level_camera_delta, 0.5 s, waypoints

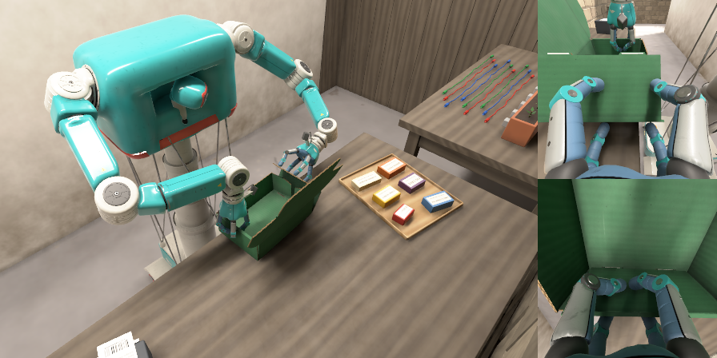R -121 847 700, -7 99 -11, 10 -10 -99, 11, tips 0 -11 117, 12 0 119, 0 13 120, -12 0 119. L 60 817 923, -64 33 -69, -68 -66 31, 79, tips 0 46 123, 47 0 123, 0 -46 123, -46 0 123. Base. Camera 1676, -1 67 74, 100 2 0

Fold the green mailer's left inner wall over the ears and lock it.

R497508501500498501489t500520485i466500467m500464465r534500468 L485496483524500478501t500500500i499500500m500499500r500500500 B500500500
